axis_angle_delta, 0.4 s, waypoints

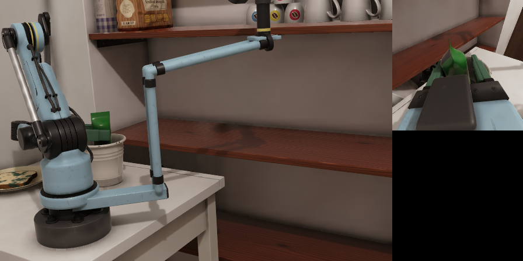R 312 -87 70, 7 -99 -15, -100 -7 2, 65. Camera -1015 -71 380, 95 -20 -24, -21 -97 -6

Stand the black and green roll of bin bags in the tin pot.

position: 0.4 4.4 7.3; rotation: -0.08 -0.04 1.00 3.4; gripper: 6.5
